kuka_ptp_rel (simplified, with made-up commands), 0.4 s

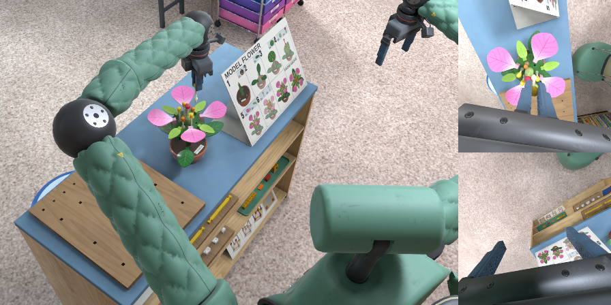R joints 37 102 -11 112 -71 110 -160, 494 -652 428, 0 0 -100, 0 100 0, 110. L joints 120 8 -112 81 122 -79 145, 799 -154 324, 0 0 -100, -99 16 0, 11. Torso joints 616. Camera -77 450 1293, 48 -42 -77, -60 -80 5

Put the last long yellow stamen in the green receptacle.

R: PTP_REL {A1 0.44, A2 0.21, A3 -0.57, A4 -0.02, A5 0.09, A6 -0.19, A7 -0.20}
L: PTP_REL {A1 -2.78, A2 -0.44, A3 -2.01, A4 1.85, A5 -2.47, A6 3.93, A7 1.72}
L: GRIP(0.2)
